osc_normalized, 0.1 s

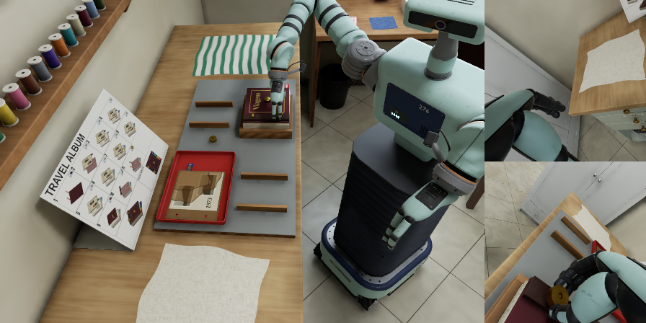R 346 -322 1012, 0 0 -100, 76 65 0, 17, tips 10 25 104, 21 54 105, 5 54 105. L 497 259 1205, 0 0 -100, -100 0 0, 81, tips 13 10 103, 18 -89 104, 3 -90 105. Base. Camera 903 391 1798, -32 -58 -75, -82 56 -8

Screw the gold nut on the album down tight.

[0.000, 0.000, 0.000, 0.000, 0.000, 0.000, 0.95, -0.031, -0.069, 0.038, 0.001, 0.034, 0.007, 0.002, 0.034, 0.018, 0.000, 0.000, 0.000, 0.000, 0.000, 0.000, -1.00, 0.000, 0.000, 0.000, 0.000, 0.000, 0.000, 0.000, 0.000, 0.000, 0.000, 0.000, 0.000]
